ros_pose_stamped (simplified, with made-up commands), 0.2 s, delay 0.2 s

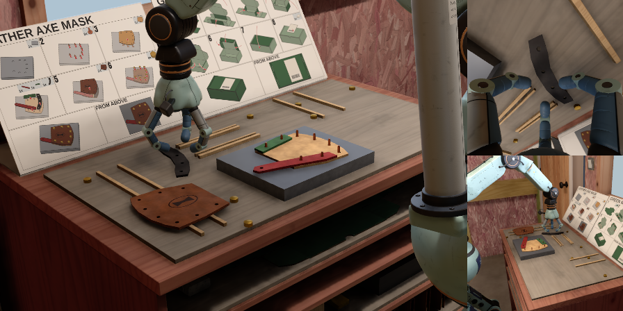R 535 180 37, 0 -1 -100, 98 20 0, 48, tips 0 -32 133, 28 16 134, -27 16 134. Base. Camera -636 973 630, 72 -57 -40, -63 -77 -4
pose: {position: {x: 0.5346, y: 0.1796, z: 0.0368}, orientation: {x: 0.631, y: 0.776, z: -0.003, w: 0.002}}
gripper: {position: 0.0476}
thumb: {thumb_x: 0.0000, thumb_y: -0.0320, thumb_z: 0.1334}
index: {index_x: 0.0275, index_y: 0.0160, index_z: 0.1337}
middle: {middle_x: -0.0273, middle_y: 0.0157, middle_z: 0.1335}
base: {forward: 0.0000, left: 0.0000, turn_left: 0.000}

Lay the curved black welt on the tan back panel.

pose: {position: {x: 0.5347, y: 0.1792, z: 0.0267}, orientation: {x: 0.642, y: 0.767, z: -0.002, w: 0.002}}
gripper: {position: 0.0463}
thumb: {thumb_x: 0.0000, thumb_y: -0.0310, thumb_z: 0.1328}
index: {index_x: 0.0271, index_y: 0.0152, index_z: 0.1326}
middle: {middle_x: -0.0272, middle_y: 0.0151, middle_z: 0.1324}
base: {forward: -0.0001, left: 0.0000, turn_left: 0.000}
